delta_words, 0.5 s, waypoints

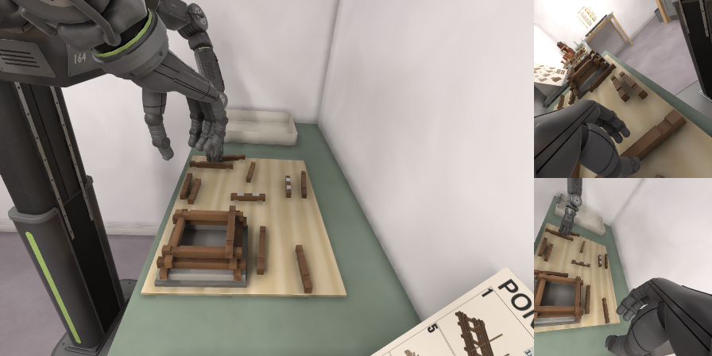R -92 157 325, 0 100 0, 61 0 79, 28, tips 12 19 105, 17 60 106, 3 60 105, -11 60 103, -23 62 91. L -167 505 952, 0 100 1, -3 -1 100, 27, tips 12 -19 105, 18 -59 105, 3 -59 105, -11 -60 102, -23 -61 92. Base. Camera 556, 4 52 85, 100 -8 0

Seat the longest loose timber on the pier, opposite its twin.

R down 1 near 1 tipaway 0 close 1t500500500i500500500m500500500r500501500l500500500 L down 16 near 2 tipnear 1 tipright 1 close 10t500494500i500505500m500505500r501505500l500505500 B500500500
